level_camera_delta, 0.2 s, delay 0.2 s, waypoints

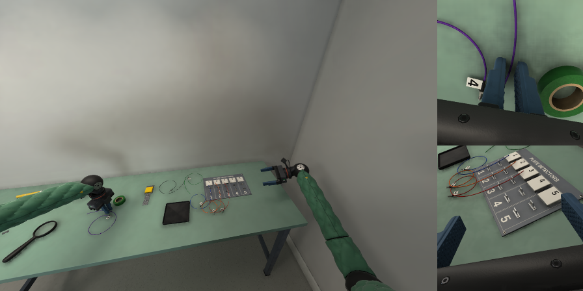R 281 631 674, -93 34 13, 14 0 99, 110. L -628 746 523, 0 100 0, 16 0 99, 12. Base. Camera 758, 0 52 86, 100 0 0

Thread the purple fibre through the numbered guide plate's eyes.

R500500500500500500500 L499500500500500500493 B500500500
